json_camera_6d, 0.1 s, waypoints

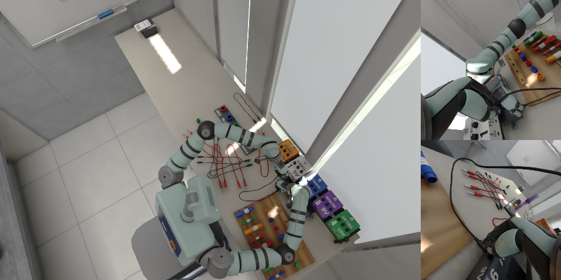R 374 267 1472, 8 41 91, -64 -68 37, 0, tips 14 39 102, 18 47 105, 4 47 105. L 339 167 1345, 8 42 90, -71 -61 35, 6, tips 12 -30 104, 18 -48 105, 4 -49 105. Base. Camera 1509, -8 -42 -90
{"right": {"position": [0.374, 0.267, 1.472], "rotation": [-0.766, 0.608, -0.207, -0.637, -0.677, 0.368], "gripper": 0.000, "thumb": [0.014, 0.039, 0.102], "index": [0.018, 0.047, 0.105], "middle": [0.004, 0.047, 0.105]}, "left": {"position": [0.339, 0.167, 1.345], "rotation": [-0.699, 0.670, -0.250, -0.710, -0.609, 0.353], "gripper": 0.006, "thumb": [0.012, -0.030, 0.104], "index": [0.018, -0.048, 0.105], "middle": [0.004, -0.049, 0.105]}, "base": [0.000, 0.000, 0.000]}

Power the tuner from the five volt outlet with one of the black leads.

{"right": {"position": [0.376, 0.269, 1.474], "rotation": [-0.768, 0.604, -0.210, -0.635, -0.678, 0.372], "gripper": 0.015, "thumb": [0.012, 0.025, 0.104], "index": [0.018, 0.053, 0.105], "middle": [0.004, 0.053, 0.105]}, "left": {"position": [0.339, 0.167, 1.345], "rotation": [-0.702, 0.667, -0.249, -0.707, -0.613, 0.352], "gripper": 0.000, "thumb": [0.013, -0.041, 0.101], "index": [0.017, -0.042, 0.103], "middle": [0.004, -0.045, 0.103]}, "base": [0.000, -0.001, 0.000]}
